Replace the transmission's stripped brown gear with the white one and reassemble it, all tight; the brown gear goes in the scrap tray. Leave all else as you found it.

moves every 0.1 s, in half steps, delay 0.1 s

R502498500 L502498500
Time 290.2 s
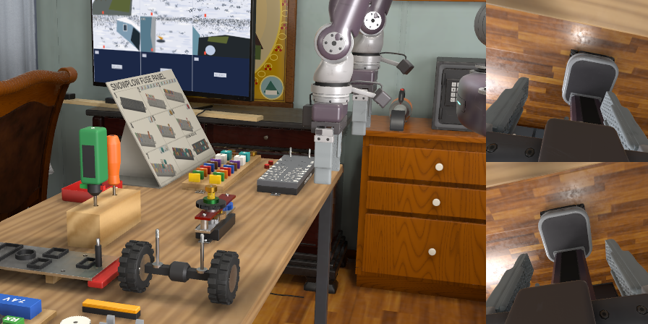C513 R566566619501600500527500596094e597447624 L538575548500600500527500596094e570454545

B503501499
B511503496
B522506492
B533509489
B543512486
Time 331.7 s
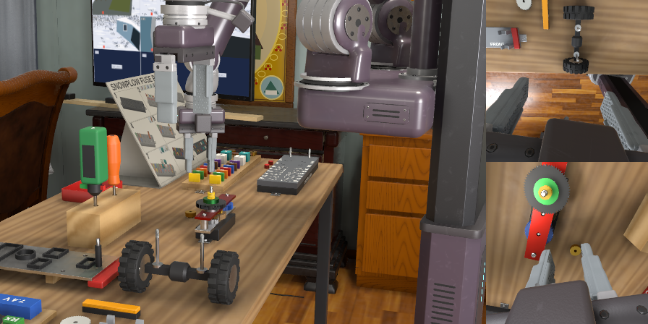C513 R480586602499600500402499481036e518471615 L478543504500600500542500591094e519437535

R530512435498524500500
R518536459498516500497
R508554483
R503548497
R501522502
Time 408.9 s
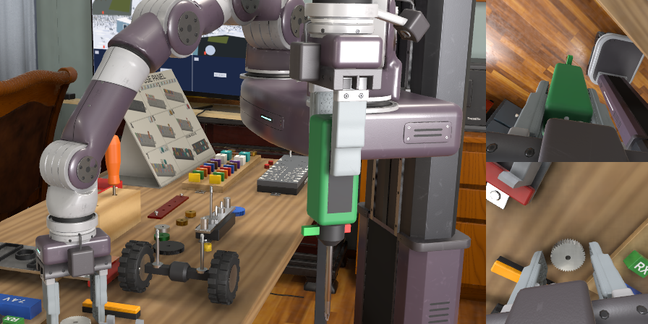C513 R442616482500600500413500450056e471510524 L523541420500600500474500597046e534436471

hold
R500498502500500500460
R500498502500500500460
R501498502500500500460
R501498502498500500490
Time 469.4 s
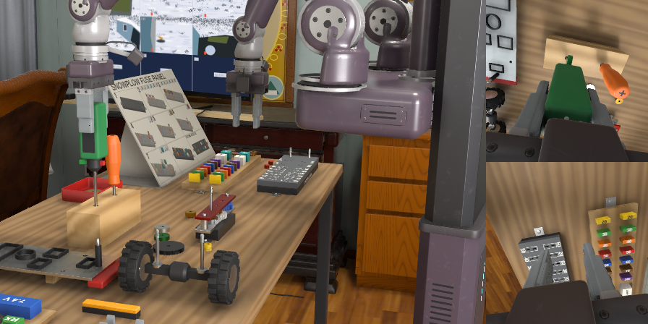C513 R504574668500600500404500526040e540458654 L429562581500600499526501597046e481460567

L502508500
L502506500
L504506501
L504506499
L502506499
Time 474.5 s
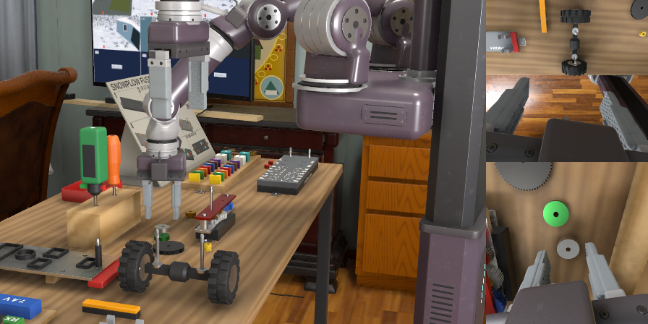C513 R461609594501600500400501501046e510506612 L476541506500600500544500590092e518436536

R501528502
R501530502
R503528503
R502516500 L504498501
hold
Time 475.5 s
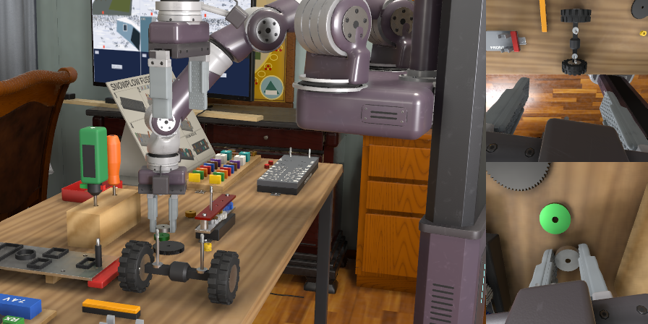C513 R461617594500600500400500500029e510513612 L477541506500600500544500590092e518436536

R501496502500500500490
R502478500500500502490
R502452500
R504428501
R506414501
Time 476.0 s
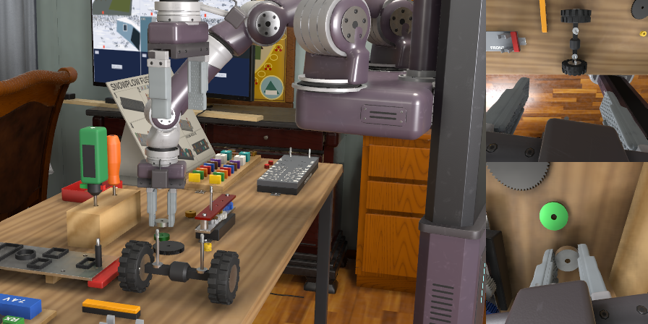C513 R461612594499600500400499500029e510508612 L476541506501600500544500590092e518436536

R515408497
R530412493
R552428488
R572446482
R581456478
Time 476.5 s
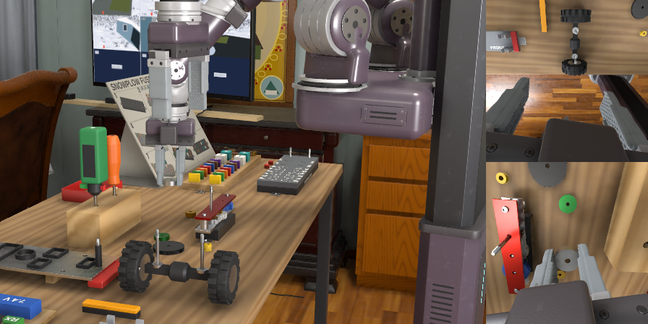C513 R467590593499600500400499500029e516485612 L476541506501600500544500590092e518436536

R583464478
R570490483
R552514490
R528520494
R509516498
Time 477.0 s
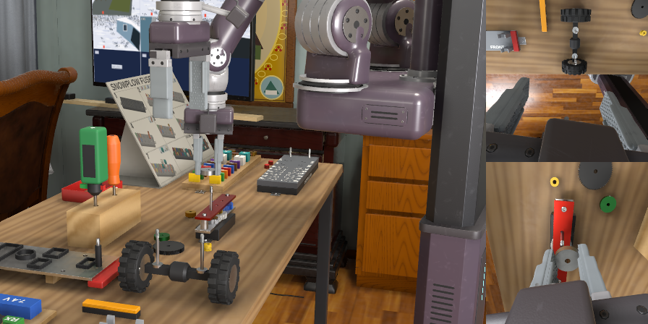C513 R486585587499600500400499500029e526474608 L477541506500600500544500590092e518436536

R502508500
hold
hold
R504500501
R502504500
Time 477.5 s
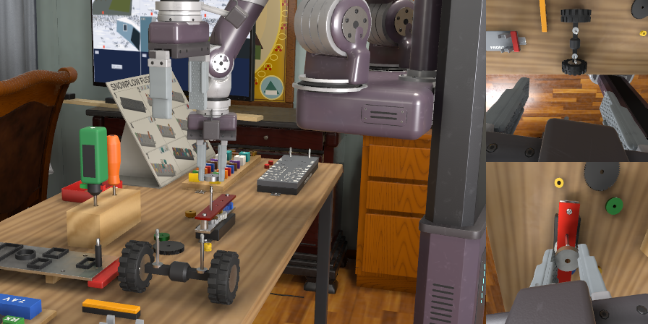C513 R487587587500600500400500500029e525475608 L477541506500600500544500590092e518436536

R500508500
R500510500
R502510500
R502508500
R502508500
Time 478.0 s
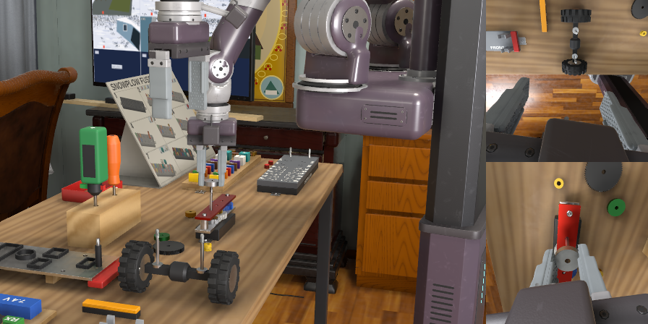C513 R487590587500600500400500500029e524477607 L477541506500600500544500590092e518436536

R502510500
R501510502
R501510502
R502510500
R504510501
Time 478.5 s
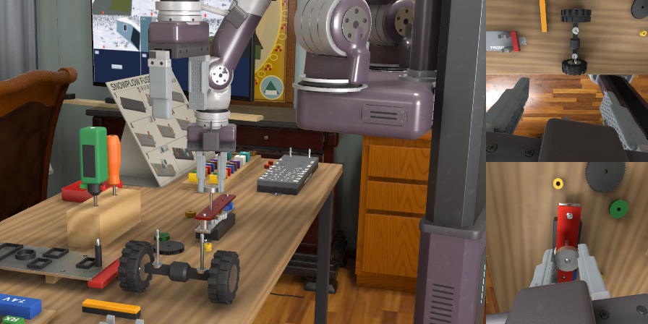C513 R486593587500600500400500500029e524479607 L477541506500600500544500590092e518436536

R504508501
R502508500
R502510500
R502510500
R501510502
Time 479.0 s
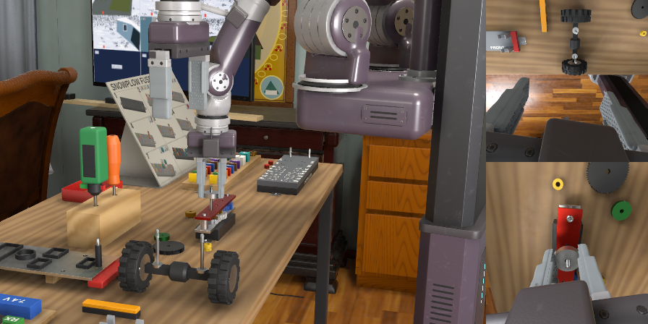C513 R487596587500600500400500500029e523482606 L477541506500600500544500590092e518436536

R503510503
R502508500
R502508500
R502510500
R502510500
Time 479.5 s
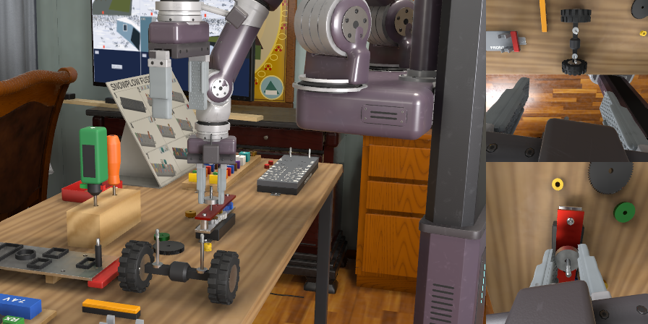C513 R487599587500600500400500500029e522484606 L477541506500600500544500590092e518436536

R502510500
R502510500
R501510502
R501508502
hold
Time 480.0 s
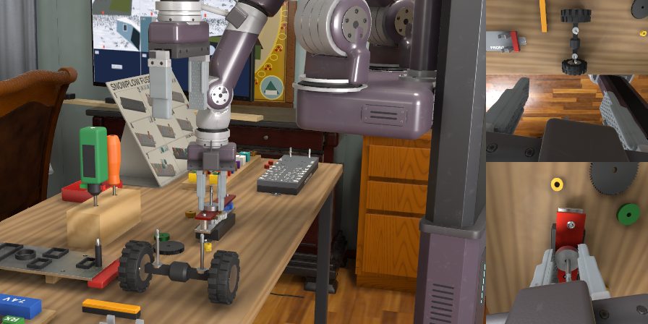C513 R487602587500600500400500500029e521487605 L477541506500600500544500590092e518436536

hold
R504498501500500500515
hold
R502498500
R502482500
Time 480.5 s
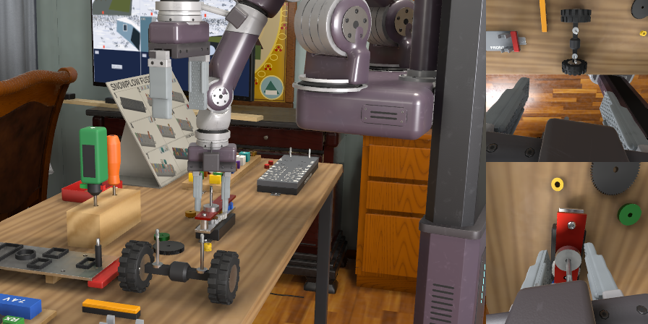C513 R487603587500600500400500500044e521487605 L477541506500600500544500590092e518436536

R502458500
R502438500
R501428502500500500508
R491438488
R471462466500500498511
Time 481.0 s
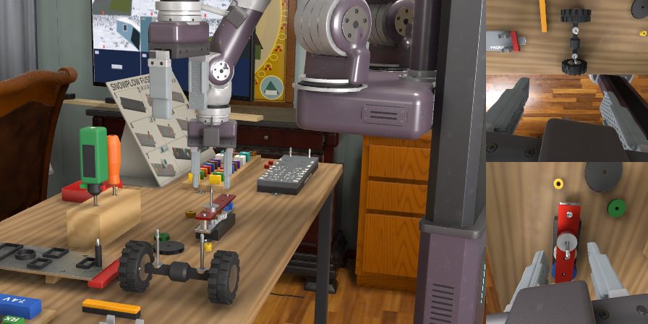C513 R486589587499600500400499500052e524478607 L477541506500600500544500590092e518436536

R453490448
R445512438500500500510
R445526438
R450536443
R463542458
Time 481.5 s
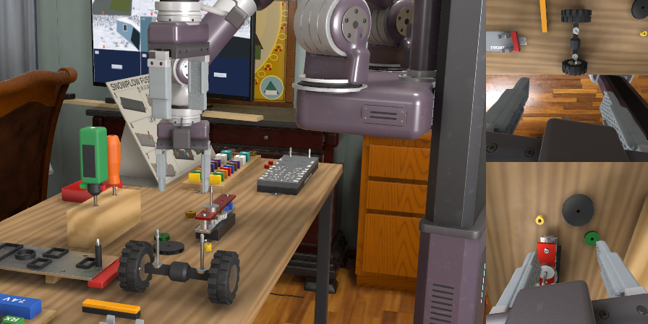C513 R472590571501600501400501500072e519487600 L476541506500600500544500590092e518436536

R477548474
R489552487
R497554495
R500552500
R502546500
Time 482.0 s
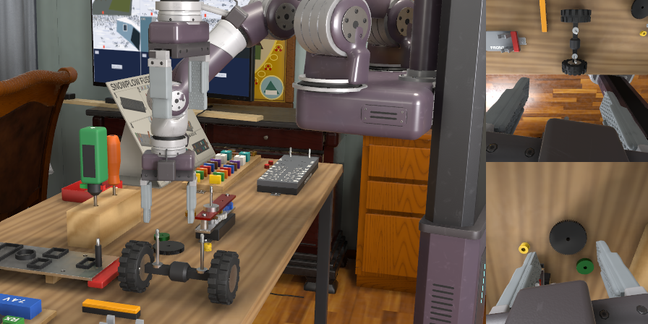C513 R467604566501600501400501500072e516505596 L477541506500600500544500590092e518436537

R502530500
R501512502
hold
hold
R504500501
R502514500
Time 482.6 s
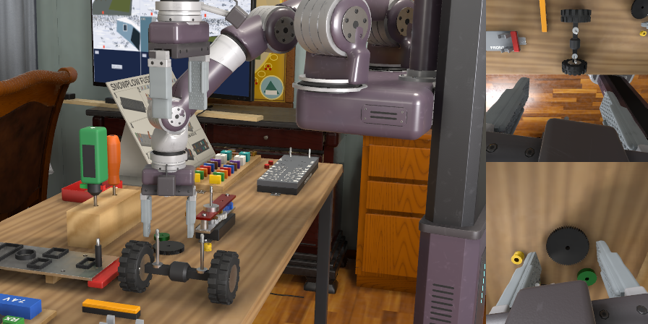C513 R467609566500600500400500500072e515512596 L477541506500600500544500590092e518436536

R501528502
R501530502
R502526500
R504516501
hold
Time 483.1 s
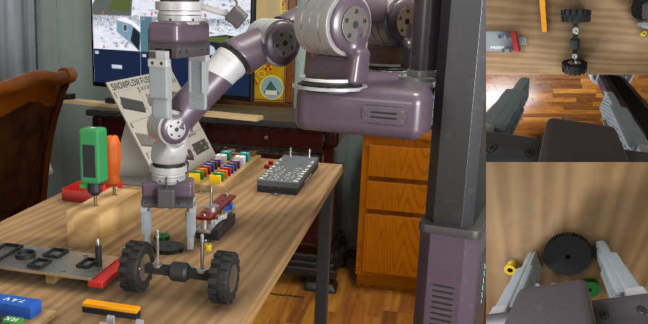C513 R467616566500600500400500500072e515519596 L476541506500600500544500590092e518436536

hold
hold
R501500502500500500460
R501500502500500500460
R501498502500500500460
R502498500500500500490
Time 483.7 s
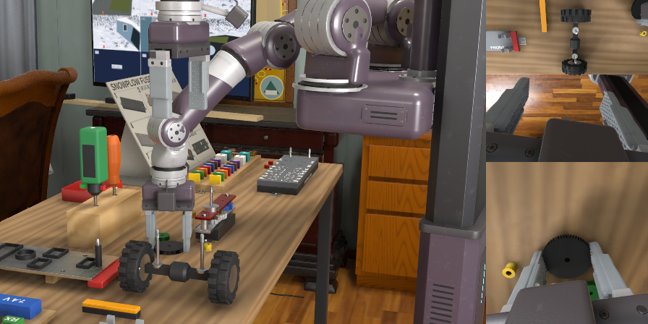C513 R467617566500600500400500500056e515520596 L477541506500600500544500590092e518436536

R502494500500500502490
R502476500500500502490
R502450500
R502426500
R505410503
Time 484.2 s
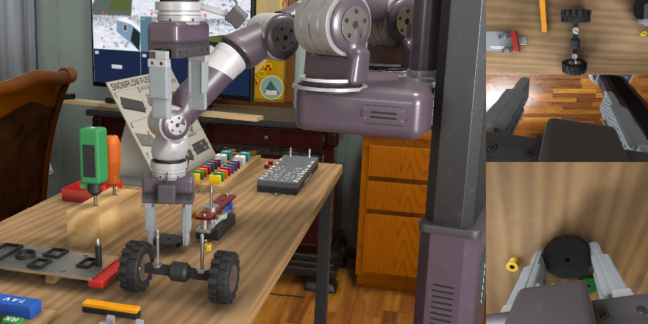C513 R467609566499600500400499500056e515509596 L476541506500600500544500590092e518436536

R515406514500500498500
R525412526
R541430545
R554448558
R561458566
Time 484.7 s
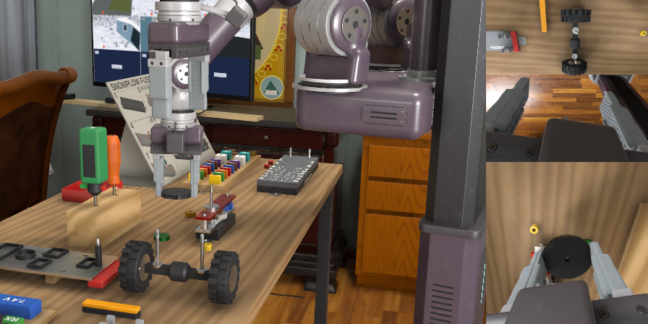C513 R472589571499600499400499501056e519488600 L476541506501600500544500590092e518436536

R560466568
R551490555
R538514540
R520520521
R506516508
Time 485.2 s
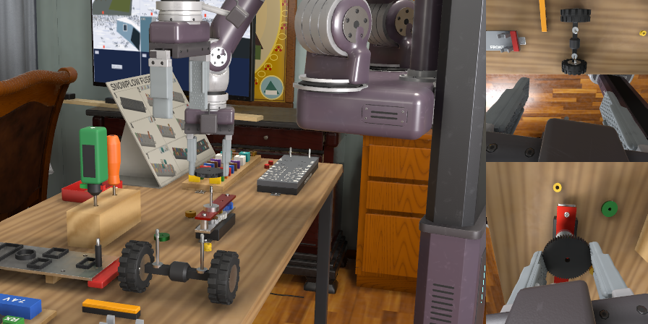C513 R487585587500600500400500500056e525474608 L477541506500600500544500590092e518436536

R501508502
hold
hold
hold
hold
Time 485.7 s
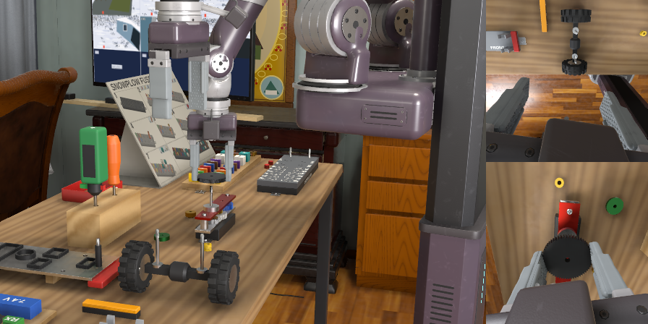C513 R487587587500600500400500500056e525475607 L477541506500600500544500590092e518436536

R502502500
R502506500
R500508502
R500510502
R502510500
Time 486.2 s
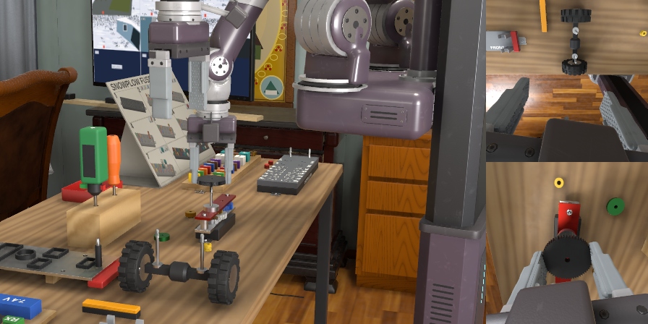C513 R486589587500600500400500500056e524477607 L477541506500600500544500590092e518436536

R504510501
R502510500
R501510502
R501508502
R502508500
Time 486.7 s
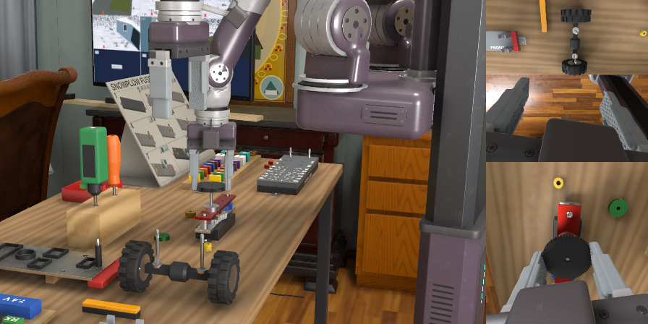C513 R487592587500600500400500500056e523478607 L477541506500600500544500590092e518436536

R502510500
R502510500
R502510500
R503510503
R503508503
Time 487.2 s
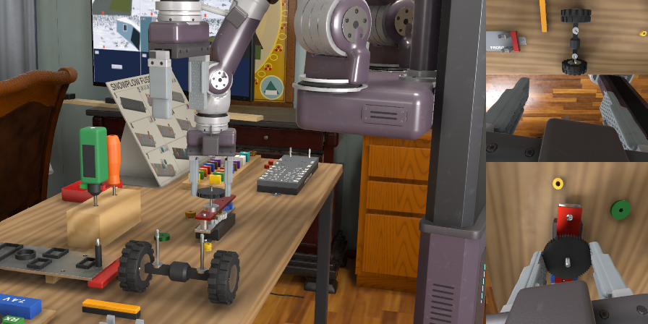C513 R487595587500600500400500500056e523481606 L477541506500600500544500590092e518436536

R502508500
R502510500
R502510500
R501510502
R501510502
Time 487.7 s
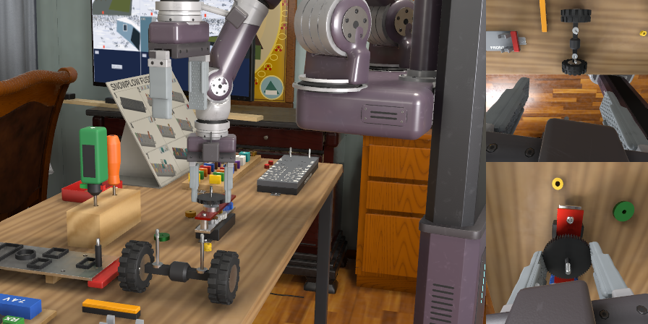C513 R487598587500600500400500500056e522483606 L477541506500600500544500590092e518436536

R502508500
R502506500
R502504500
hold
hold
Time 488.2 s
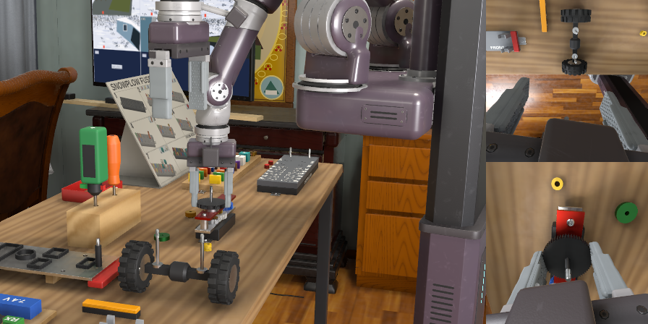C513 R487600587500600500400500500056e521485606 L477541506500600500544500590092e518436536

R501498502500500500515
hold
hold
hold
R502498500
R502482500
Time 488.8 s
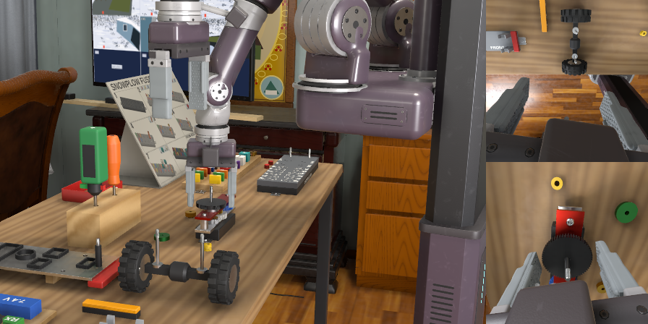C513 R486600587500600500400500500071e521485606 L477541506500600500544500590092e518436536

R502462500
R504446501
R504438501500500500491
R479450495
R444474487500500500487
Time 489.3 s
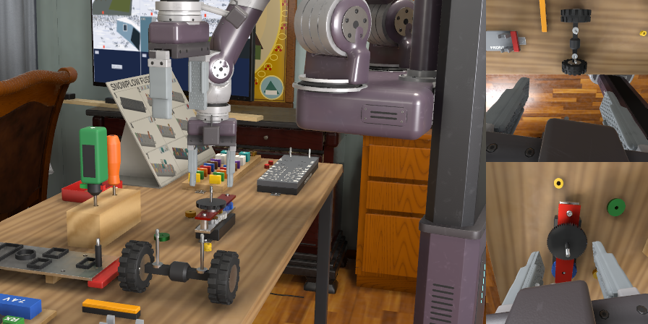C513 R486588587500600500400500500062e524477607 L477541506500600500544500590092e518436536

R420502481
R408524480500502500495
R422540484
R449552488
R473558494
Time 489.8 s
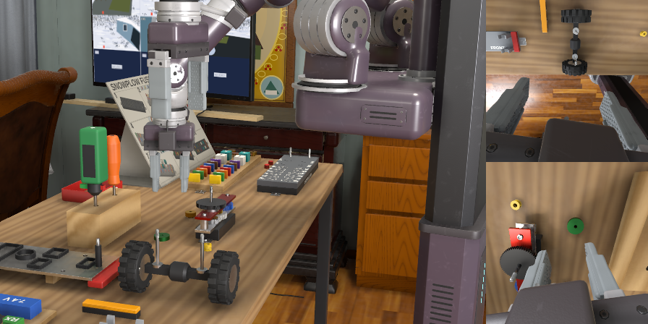C513 R465593582501600500400501501045e515490606 L476541506500600500544500590092e518436536

R488560497
R498558500
R502552500
R503536503
hold
